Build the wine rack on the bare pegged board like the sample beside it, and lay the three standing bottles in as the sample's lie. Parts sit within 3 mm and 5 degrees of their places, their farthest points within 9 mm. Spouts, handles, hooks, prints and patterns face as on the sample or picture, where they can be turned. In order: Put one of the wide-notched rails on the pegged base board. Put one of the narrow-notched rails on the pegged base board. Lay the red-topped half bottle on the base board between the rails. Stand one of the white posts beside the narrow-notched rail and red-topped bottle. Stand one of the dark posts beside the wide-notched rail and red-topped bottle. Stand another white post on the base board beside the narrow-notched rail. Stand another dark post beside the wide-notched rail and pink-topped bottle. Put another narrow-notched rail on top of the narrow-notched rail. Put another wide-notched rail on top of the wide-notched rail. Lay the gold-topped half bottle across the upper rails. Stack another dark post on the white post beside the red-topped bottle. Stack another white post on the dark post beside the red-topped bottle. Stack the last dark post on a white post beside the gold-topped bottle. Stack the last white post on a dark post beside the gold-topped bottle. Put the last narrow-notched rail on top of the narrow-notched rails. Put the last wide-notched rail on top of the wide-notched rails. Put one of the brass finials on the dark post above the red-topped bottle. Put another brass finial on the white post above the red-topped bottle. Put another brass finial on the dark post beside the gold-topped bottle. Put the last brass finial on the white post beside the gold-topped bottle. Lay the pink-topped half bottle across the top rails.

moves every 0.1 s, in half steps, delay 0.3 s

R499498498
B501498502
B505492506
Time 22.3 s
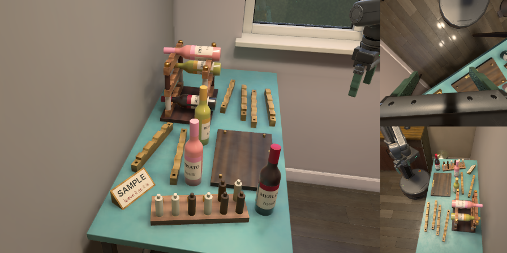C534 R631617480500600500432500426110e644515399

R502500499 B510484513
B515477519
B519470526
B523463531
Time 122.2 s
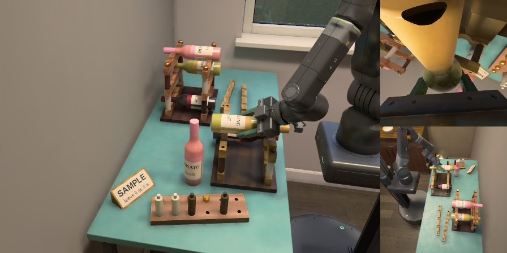C534 R540644466431558542489549414058e605519455

R504516503
R503514501
R503508501
R503500501501500502500
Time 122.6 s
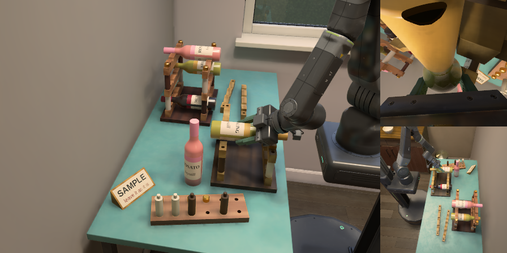C534 R540651466431558544489551415058e597523449

hold
hold
R503500501500502500513
hold
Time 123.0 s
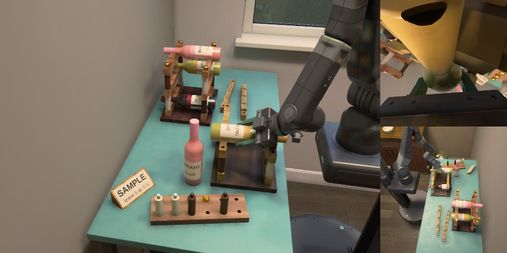C534 R540653466431558544489551415058e594525447

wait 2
R509492496
R526478485
R540464476
R547458473498498501500
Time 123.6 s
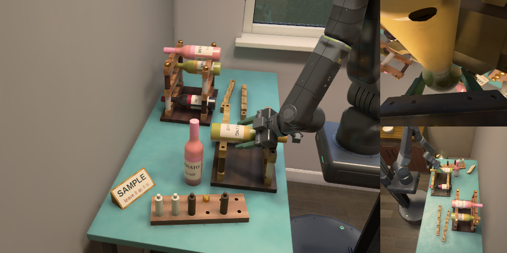C534 R540653466431558544488551415071e594526447

R535458476491496504500
R511462486480492510500
R485470487472490511460
R466478485468490511460
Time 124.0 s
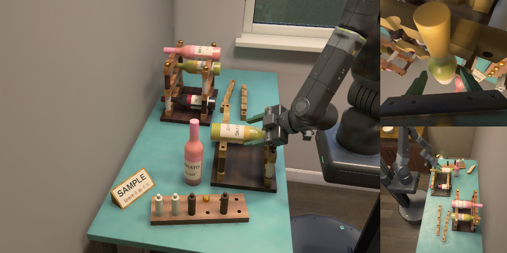C534 R547646461431558544488551415071e605520449

R453484481465490510460
R442488477463490507500
R439490474464488504468
R438490473465488501500
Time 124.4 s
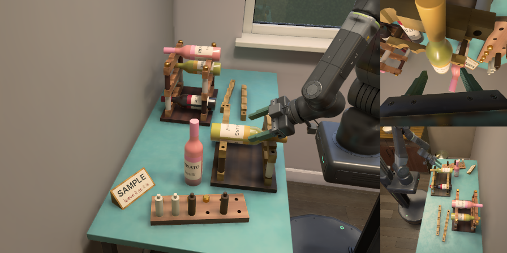C534 R545640457424559528491533406071e615515457

R441490466467486496500
R447488459468482493500
R459490458471482492500
R475494459479484488500
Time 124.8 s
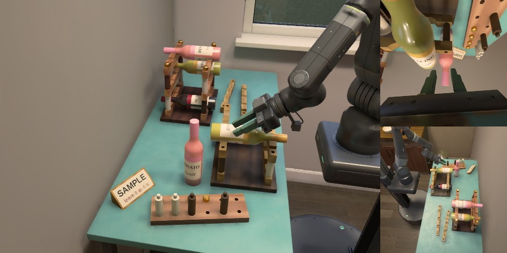C534 R532638452421561506498507400031e614515461

R483494461484484490500
R488490461487484491500
R493492459488484490500e497504486
R498494459491486486500e498504479
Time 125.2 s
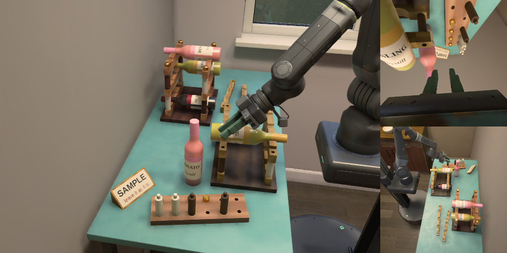C534 R523636443426565483510486401024e612515463

R500492453495486485500
R502494445495482480500
R509496436497478475500
R514504438504478471500
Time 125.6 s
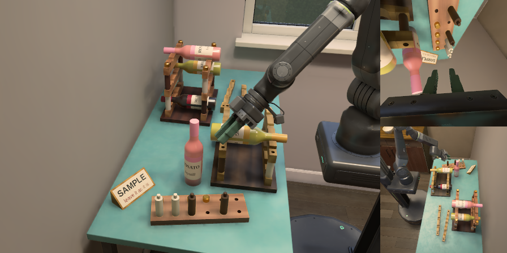C534 R521635434435569470520477405024e611516461

R515514448509482469500
R512524461514488469500
R511530472516490470500
R510538484522492472500
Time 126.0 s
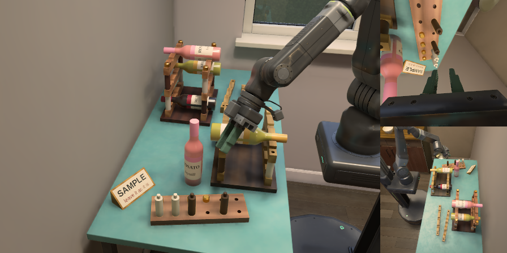C534 R523635422453579461529472408024e609517458

R509542491524496473500
R508546498527500473500
R509548505529500477500
R508548507530500479500
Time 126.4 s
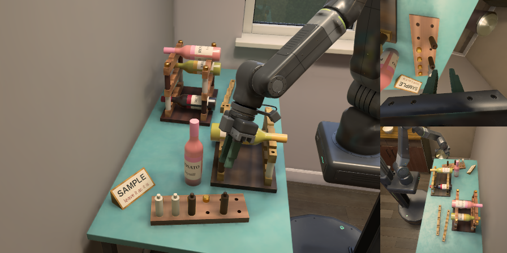C534 R525642415475592470530477407024e602521451

R506546508527502482500
R505542506519502489500
R504536505513502494500
R504520503
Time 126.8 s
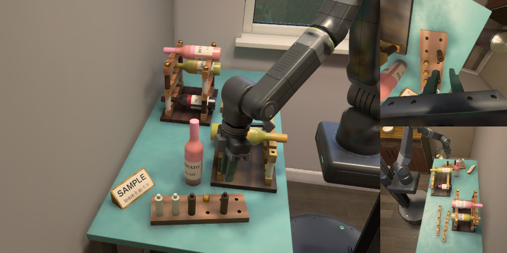C534 R526652415493599490527493404024e593528442

hold
hold
R501498502
hold
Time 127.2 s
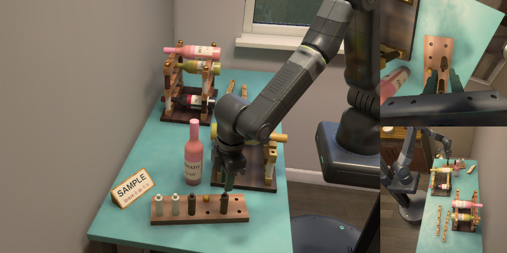C534 R527660416499600501526501403024e587533437

hold
R503516501
R502534499497500499500
R502540499
R501534502499498498500
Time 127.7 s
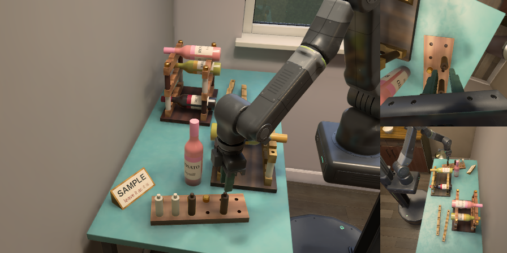C534 R527660416499600501526501403024e587533437

R503520501
hold
hold
R501498502500502500476
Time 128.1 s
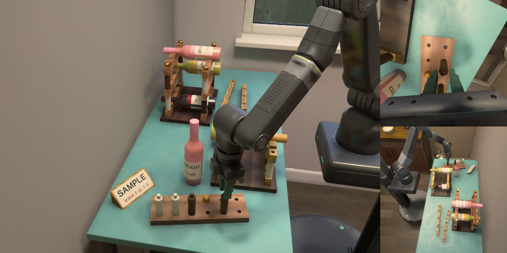C534 R527668416500600500526500404024e583537435

R501498502
hold
hold
hold
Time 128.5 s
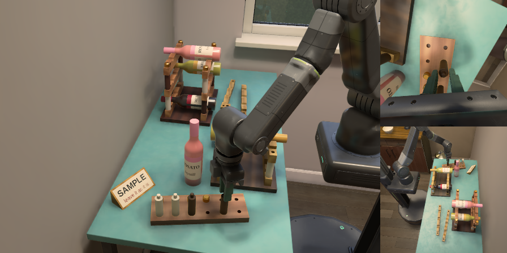C534 R527669416500600500526500403024e582538434

hold
R503494501
R503478501
R503456501
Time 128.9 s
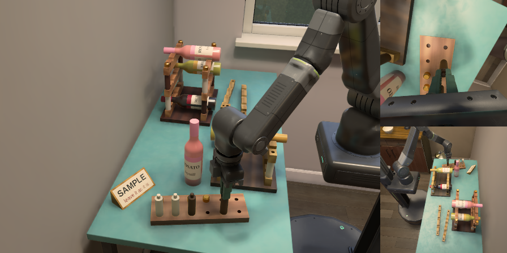C534 R527669416500600500526500403009e582538434

R501430502
R501410502
R504396503
R504390503
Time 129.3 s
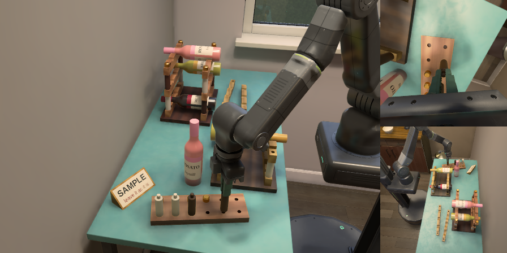C534 R527664416500600500526500403009e585536436

R504390503500498500500
R504392507500496500500
R512398525500492500500
R523410547500484500500
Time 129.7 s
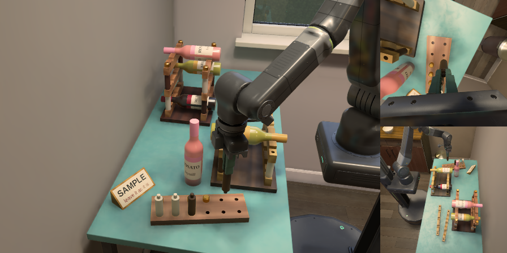C534 R527643416500600500526500403009e595527443

R537438571500476500500
R545464587500470500500
R547484597500466500500
R549496601502464499500
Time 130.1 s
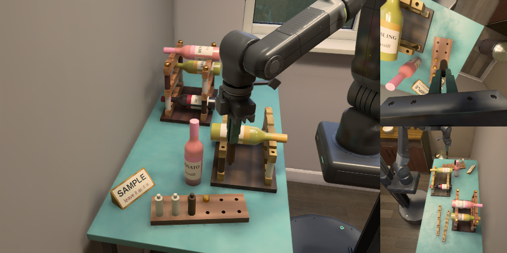C534 R529622421500600500532500405009e606520451

R549502601502464499500
R550502598500466500500
R550500598500466500500
R549500601502464499500
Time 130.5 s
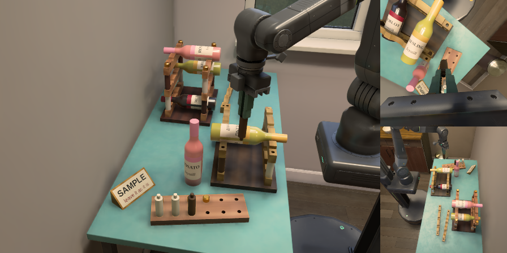C534 R539617441500600500554500416009e617514462

R549502601503464501500
R548502599503466501500
R548500599502466499500
R546500600502464499500
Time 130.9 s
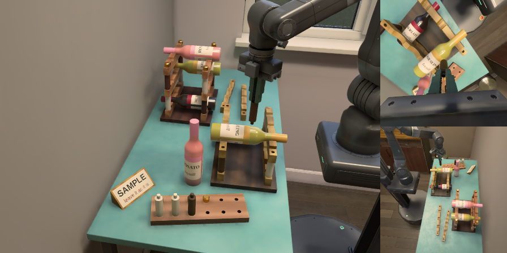C534 R549617462500600499574499433009e628511471

R546502600502464499500
R548502599502464499500
R547502597502466499500
R546504594502468499500
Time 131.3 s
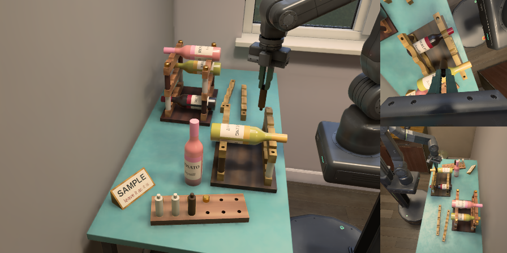C534 R559618483500600499589500455009e638511475

R534518575503474501500
R523534551503482501500
R510542524502490499500
R502542508
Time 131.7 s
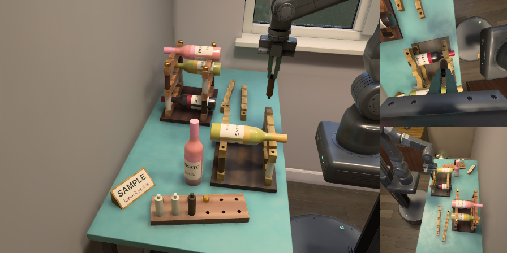C534 R570618504500600499598500479009e642510475

R500528500
hold
hold
hold
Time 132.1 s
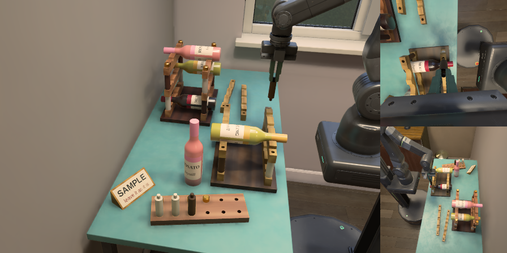C534 R573627511500600500599500488009e636511476

hold
hold
R497500499
hold
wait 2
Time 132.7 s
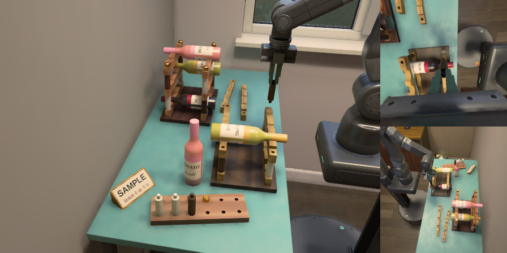C534 R573628511500600500599500487009e636511477

R502516499
R502532499
R502532499
R502524499
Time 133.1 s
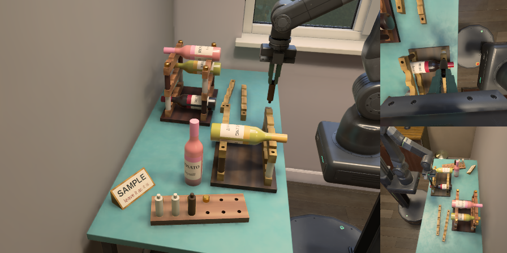C534 R572628511500600500599500487009e635511477

R502522499
R502524499
R500528500
R500530500
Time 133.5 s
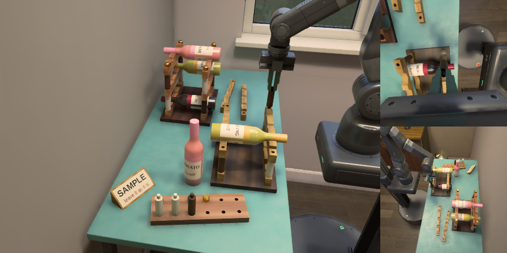C534 R572635511500600500599500487009e630511478

hold
hold
R502510499
R502502499
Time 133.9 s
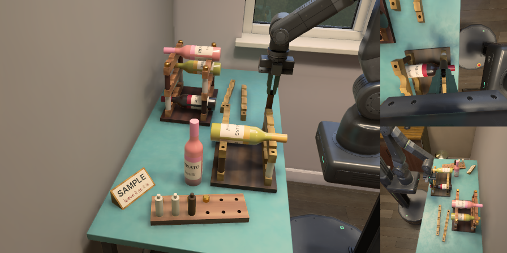C534 R572638511500600500599500488009e627511479

R502500499
hold
hold
hold
